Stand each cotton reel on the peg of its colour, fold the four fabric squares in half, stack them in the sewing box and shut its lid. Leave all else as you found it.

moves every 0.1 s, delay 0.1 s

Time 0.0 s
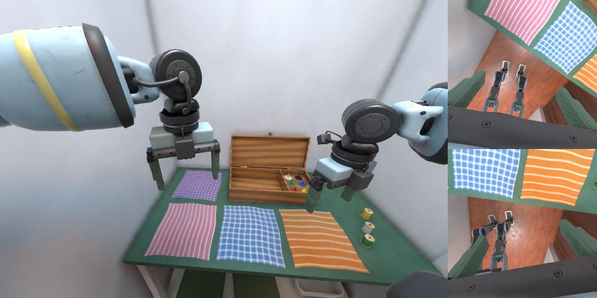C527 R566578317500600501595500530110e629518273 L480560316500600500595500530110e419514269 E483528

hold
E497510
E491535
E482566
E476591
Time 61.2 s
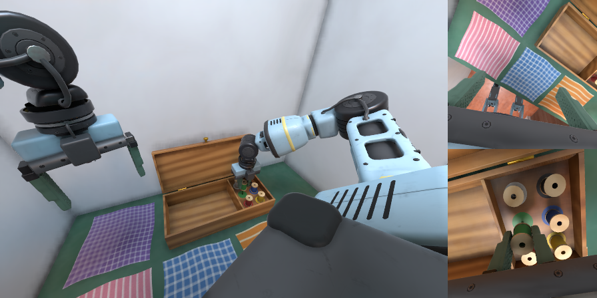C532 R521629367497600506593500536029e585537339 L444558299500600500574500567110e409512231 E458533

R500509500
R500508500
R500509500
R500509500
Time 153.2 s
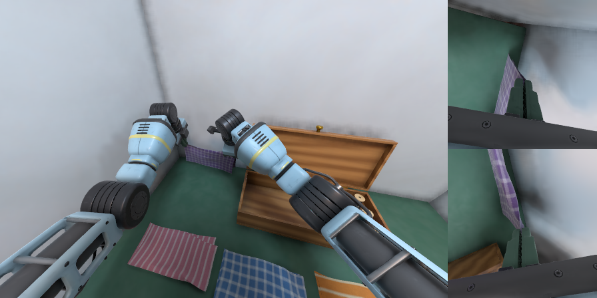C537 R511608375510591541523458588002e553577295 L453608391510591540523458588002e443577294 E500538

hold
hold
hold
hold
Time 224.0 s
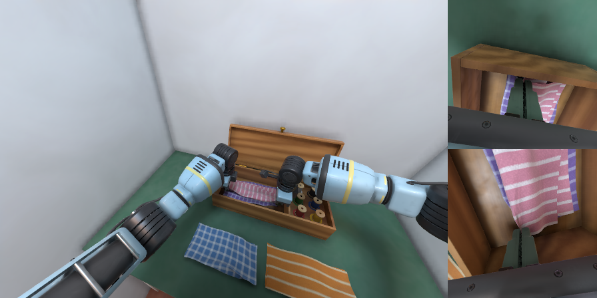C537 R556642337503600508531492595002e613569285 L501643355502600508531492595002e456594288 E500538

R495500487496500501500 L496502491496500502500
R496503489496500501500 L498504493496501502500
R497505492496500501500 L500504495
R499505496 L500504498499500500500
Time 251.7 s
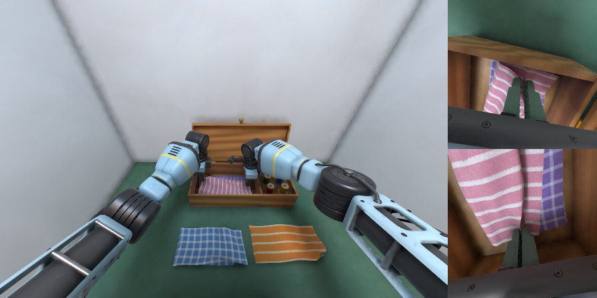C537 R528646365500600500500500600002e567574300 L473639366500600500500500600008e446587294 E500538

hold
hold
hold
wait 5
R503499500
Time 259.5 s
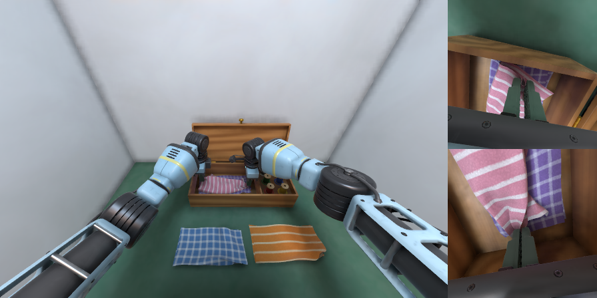C537 R529646366500600500500500600002e567574300 L474639366500600504500496600008e444590293 E500538

R500500500500500500516
hold
hold
hold
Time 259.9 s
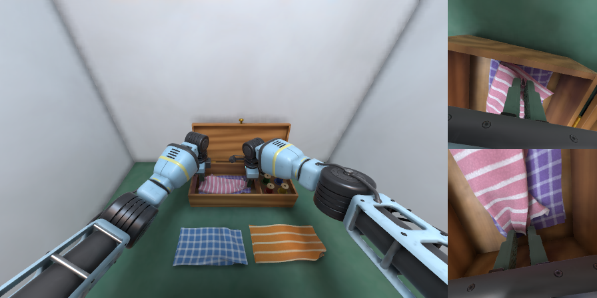C537 R529646366500600500500500600018e567574300 L474639366500600504500496600008e444590293 E500538

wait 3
R502500501
R504500502
hold
hold
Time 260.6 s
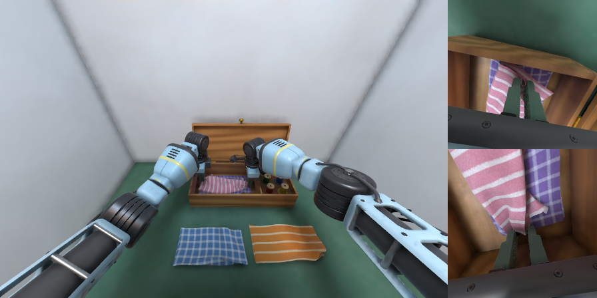C537 R530646366500600500500500600018e567574300 L474639366500600504500496600008e444590293 E500538

hold
R500500500500500500493
hold
R500500500500500500495
R500500500500500500496
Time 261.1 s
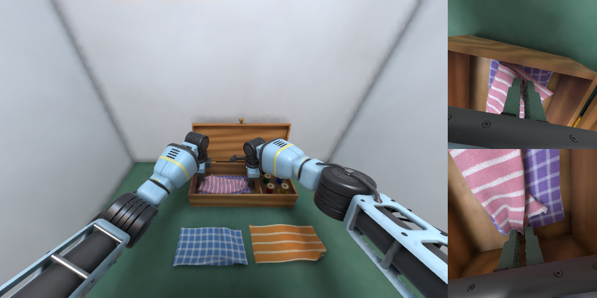C537 R530646366500600500500500600007e567574300 L473639366500600504500496600008e444590293 E500538

R500500500500500500497
hold
R500500500500500500497
hold
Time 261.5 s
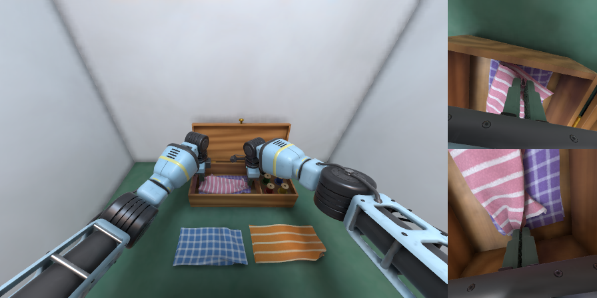C537 R530646366500600500500500600002e567574300 L473639366500600504500496600008e444590293 E500538

hold
hold
R500496500
R500490500
R500485500
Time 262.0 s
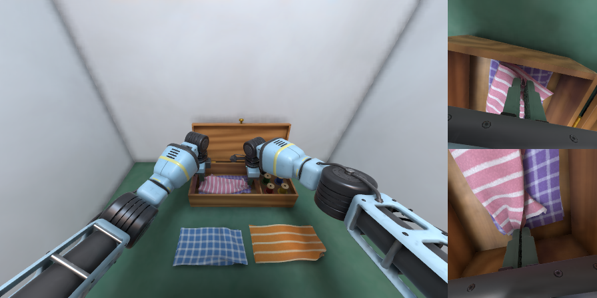C537 R530645366500600500500500600002e567574301 L474639366500600504500496600008e444590293 E500538

R499484500e506489503
R499490500
hold
hold
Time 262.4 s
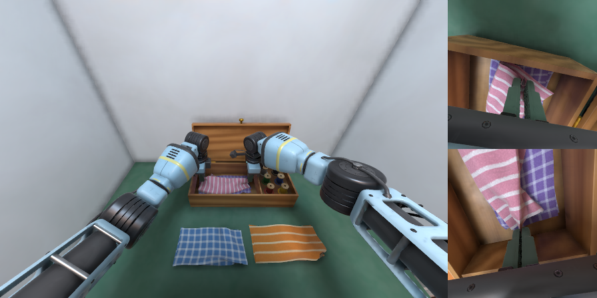C537 R530640366500600500500500600002e569570301 L474639366500600504500496600008e444590293 E500538

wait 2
R500497500502500500500 L500496501502500500500
R500493500504500499500 L500491501504500500500
R501488500506500500500 L500487500505500500500e490505498
R500486499507500500500 L500485500506500500500
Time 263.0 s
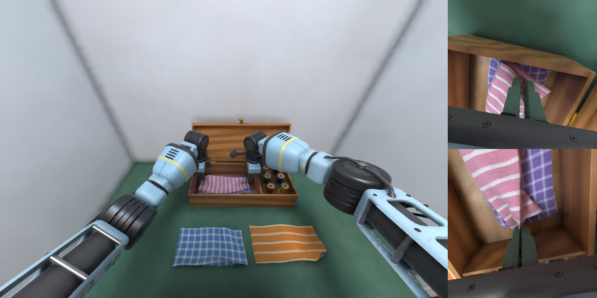C537 R530637366500600504500496600002e574568301 L474636366500600508500492600008e442592292 E500538

R500486500507500500500 L500484501507500500500
R500486500507500500500 L501485501507500500500
R500485501507500500500 L500485501506500500500
R500485501507500500500 L500485501506500500500
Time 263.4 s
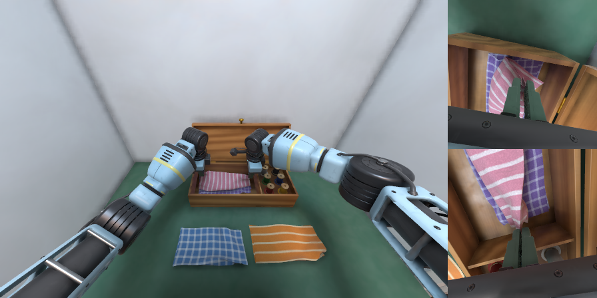C537 R530631366500599515500485599002e582565301 L474629366500598518500482598008e438594290 E500538

R500485501507500500500 L500485501507500500500
R500484501507500500500 L500485501507500500500
R500483501507500500500 L500484501507500500500
R500483502507500500500 L500484501507500500500
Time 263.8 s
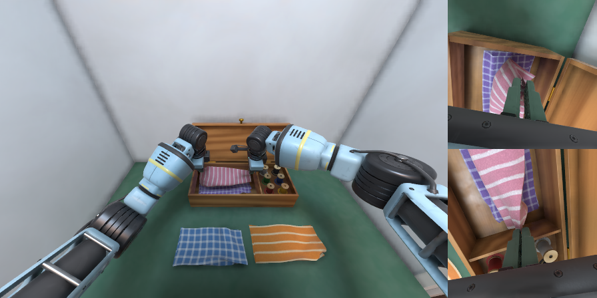C537 R530624366500597526500474597002e587561300 L474622367500596528500472596008e436596289 E500538

R500483502507500500500e508488499 L500483502506500500500
R500482502507500500500 L500482503505500500500
R500481503506500500500 L500481504505500500500
R500480504505500500500 L500482504505500500500
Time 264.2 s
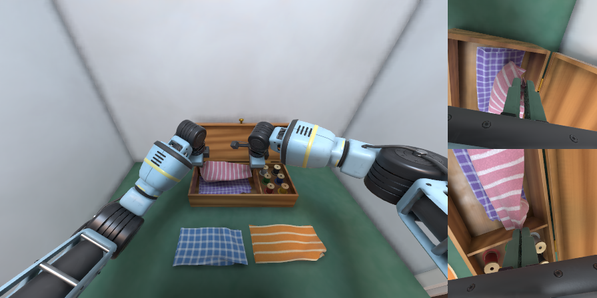C537 R530616367500593536500464593002e590557299 L474614368500593537500463593008e435595290 E500538

R500480506505500500500 L500482505504500500500e496493504
R500480507505500500500 L500482506504500500500
R500480507505500500500 L500481507504500500500
R500481507505500500500 L500481506504500500500
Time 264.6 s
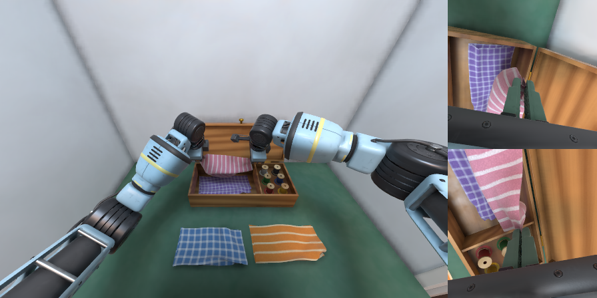C537 R530608369500591542500458591002e591554299 L474607370500590543500457590008e434593291 E500538

R500481507504500500500 L500481506504500500500
R500481507503500500500 L500482507503500500500
R500481508503500500500 L500483508503500500500
R500481508504500500500 L500482508503500500500
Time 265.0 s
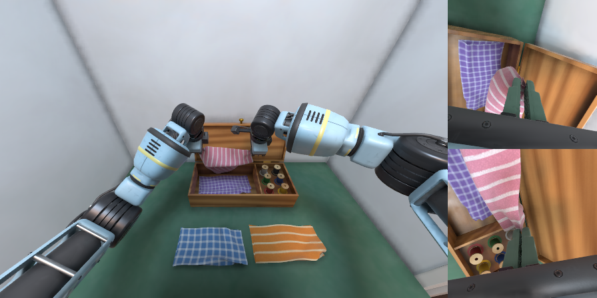C537 R530598373500588548500452588002e591550299 L474598373500588548500452588008e434588294 E500538

R500481509504500500500 L500483508503500500500
R500482509503500500500 L500483508503500500500
R500487507502500500500 L500488507502500500500
R500492505e498493500 L500492505502500500500
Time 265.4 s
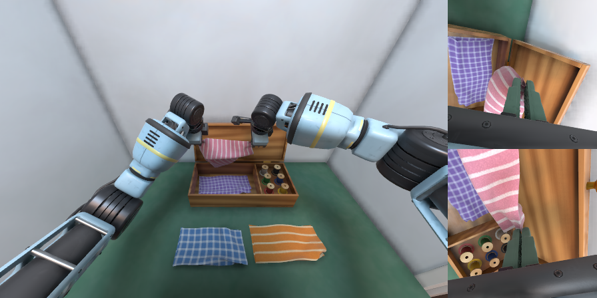C537 R530590376500585552500448585002e590547299 L473590376500585552500448585008e435584296 E500538

R500496503501500500500 L500496502
hold
hold
hold
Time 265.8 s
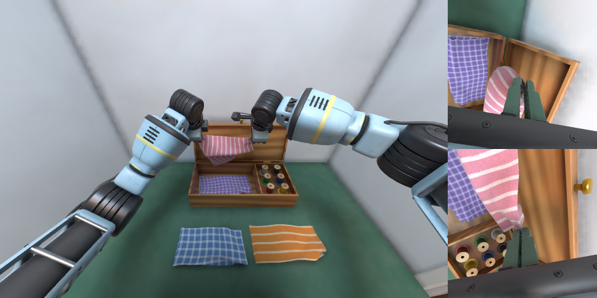C537 R530589378500585553500447585002e590546299 L473589377500585553500447585008e435584296 E500538

hold
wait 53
R500503498499499502500 L501497499
R499506497498498504500 L502495497501500500500
R499509496497497506500 L502492496503500500500
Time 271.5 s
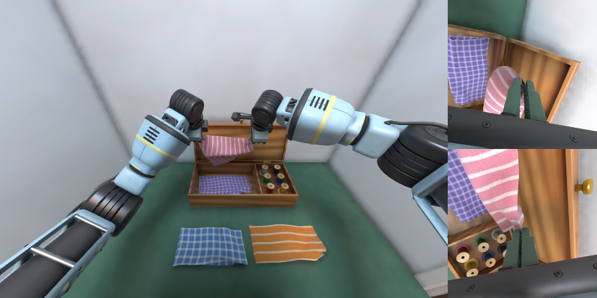C537 R530590377498585552500448585002e591547299 L474588377500585553500447585008e436584296 E500538

R499511496497496507500 L502492495503500500500
R498511496497495508500 L502491495502500500500
R498511495496496508500 L502491495502500500500
R498511495496496508500 L503490496503500500500e496499501
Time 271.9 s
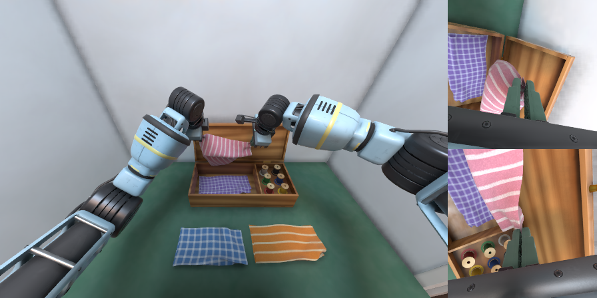C537 R529595375486587547500452588002e595551298 L475585375500582557500443582008e435584296 E500538

R498511495497496508500 L502491496503500500500e496499501
R497510495497496508500 L502491495503500500500e498500500
R495508495497496509500 L502491495503500500500
R494510495496496509500 L502492495503499500500
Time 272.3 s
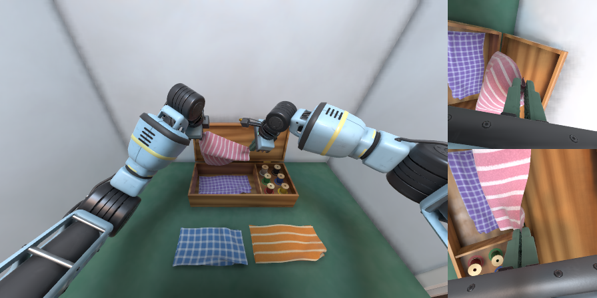C537 R528599373472587541500457590002e599556296 L476580373500579561500439579008e434584296 E500538

R493511495496496508500 L502491495502499500500
R491509495497497508500 L503490495502500500500
R491509495497497508500 L503491496503501500500
R491507495496497508500 L502491495503500500500
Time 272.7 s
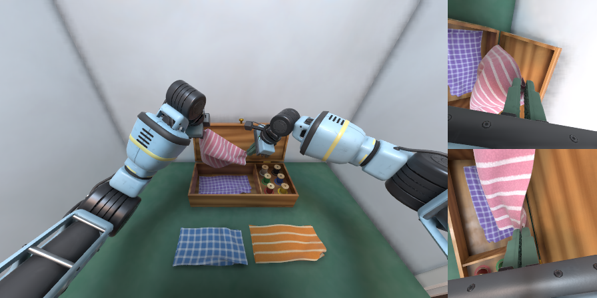C537 R525603371459584535500462592002e600561295 L477576371500577564500436577008e434584296 E500538

R491507495496497508500 L502491495503500500500
R489507495497497509500 L502491495503500500500
R488507495497497509500 L502491495503500500500
R488506495496497508500 L503491495503500500500
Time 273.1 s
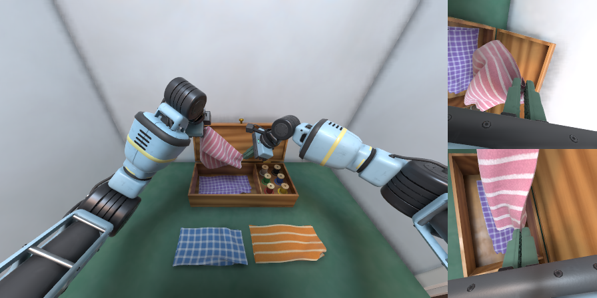C537 R521606369448581529500466594002e599565294 L478573369500574567500433574008e434584296 E500538

R487505495496497508500 L503491495503500500497
R486504495497497509500 L502491496503500500500
R486503495497498509500 L502490496503500500500
R487502495496498509500e496507500 L502490495502500500500
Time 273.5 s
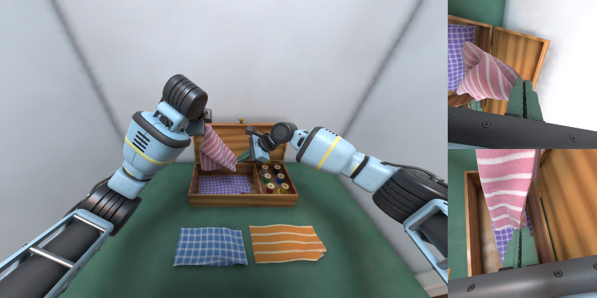C537 R514608366436574521500472596002e597572294 L479568366500570571500429570002e435583296 E500538

R486502495496498509500 L502491495503500500500
R485501495497498508500 L502491495503500500500
R484501495497498508500 L502491495503500500500
R484500495496498509500 L503490495503500500500
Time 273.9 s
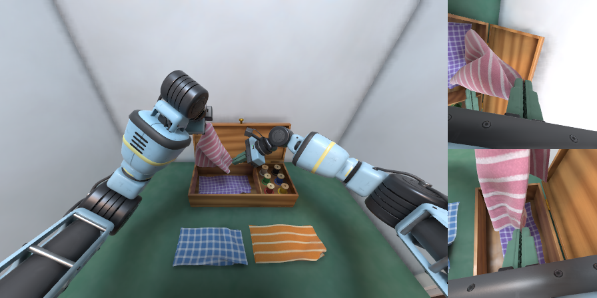C537 R509609364427567516500477597002e595574294 L480564364500568573500427568002e435583296 E500538

R484500495496498509500 L503491495503500500500e499496501
R488500496497499507500 L502493497
R492499497499499504500 L500496498501500500500
R496500498 L500498499
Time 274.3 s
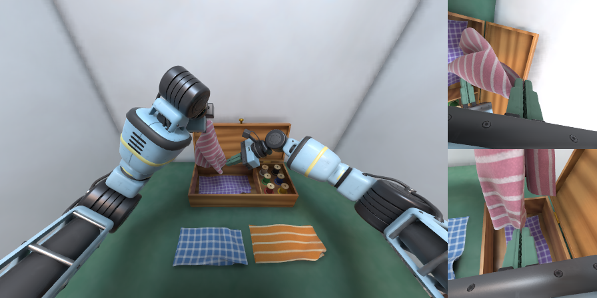C537 R502609362419558511500482598002e592579294 L481561362500565576500424565002e435581297 E500538

L500499500
hold
hold
hold
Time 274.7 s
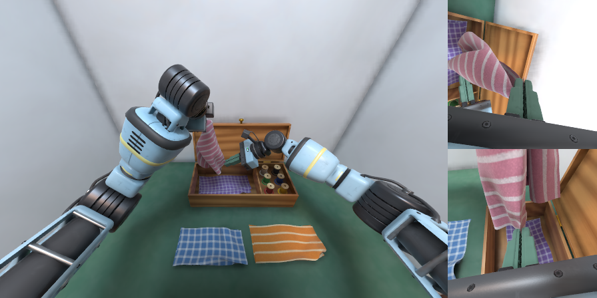C537 R501609362418557510500482598002e591579294 L481560362500565576500424565002e435581297 E500538

hold
hold
hold
hold
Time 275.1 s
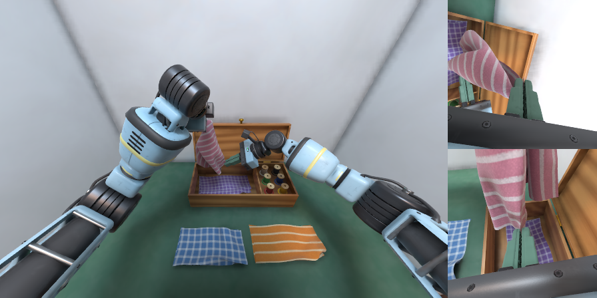C537 R501609362418557510500482598002e591579294 L481560362500565576500424565002e435581297 E500538

hold
hold
hold
hold
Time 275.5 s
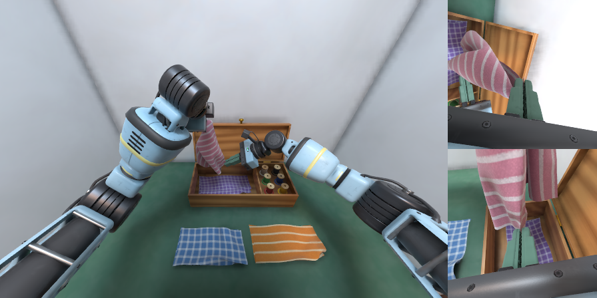C537 R501609362418557510500482598002e591579294 L481560362500565576500424565002e435581297 E500538

hold
hold
R500500500499500500528
hold
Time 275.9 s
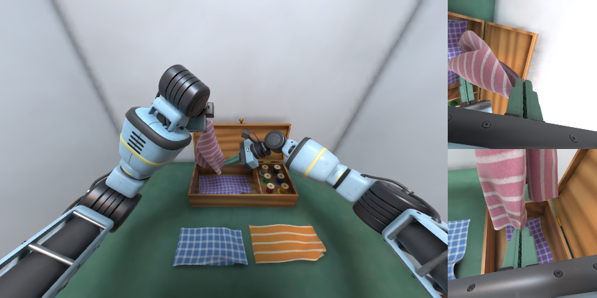C537 R501609362418557510500482598002e591579294 L481560362500565576500424565002e435581297 E500538

hold
hold
hold
hold
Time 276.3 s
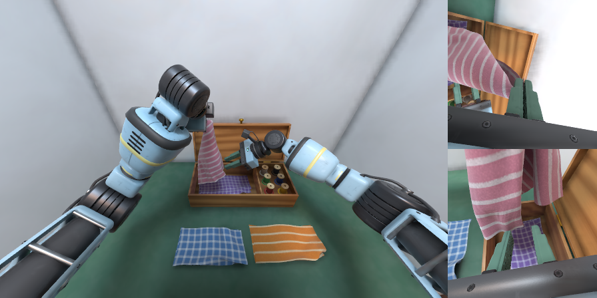C537 R501609362418557509500483599030e591579294 L481560362500565576500424565002e435581297 E500538

hold
hold
hold
hold
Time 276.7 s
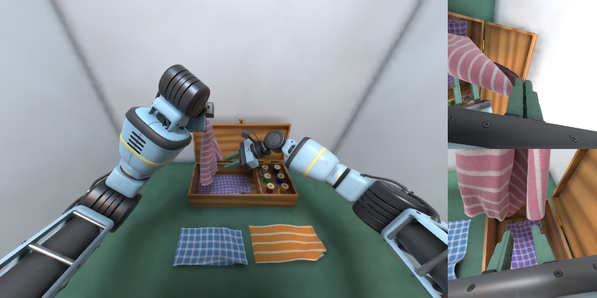C537 R501609362418557509500483599030e591579294 L481560362500565576500424565002e435581297 E500538

hold
hold
hold
hold
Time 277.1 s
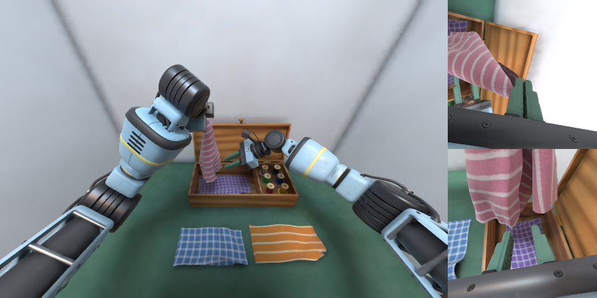C537 R501609362418557509500483599030e591579294 L481560362500565576500424565002e435581297 E500538

hold
hold
hold
hold
